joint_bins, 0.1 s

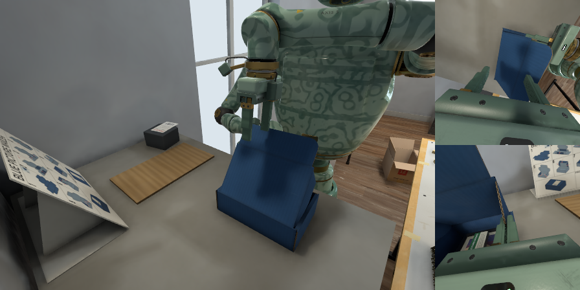R joints 29 31 -71 122 -21 -93 109, 467 -107 106, 99 -1 -13, -1 -100 -1, 2. L joints 112 3 -95 75 135 -108 14, 507 -30 261, 10 1 -99, -99 1 -10, 75. Torso joints 348. Base. Camera 915 194 474, -67 -57 -48, -62 78 -5

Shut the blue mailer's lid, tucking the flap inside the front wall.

128 128 128 128 128 128 128 0 127 129 127 135 126 131 133 174 128 128 128 128
